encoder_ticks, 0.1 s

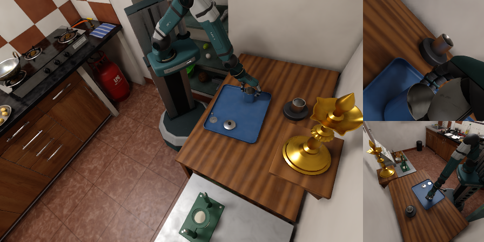R joints -38 37 119 -13 0, 467 333 78, 0 0 -100, 79 61 0, 64, tips 15 7 125, 21 88 126, 4 84 125. Torso joints 623. Base. Camera 1083 -164 963, -58 6 -81, 38 90 -20
1619,2467,3403,1901,2045,64,15,7,125,21,88,126,4,84,125,623,0,0,2048

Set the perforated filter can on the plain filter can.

1620,2471,3404,1896,2044,57,15,11,125,21,85,126,4,79,125,623,0,0,2048
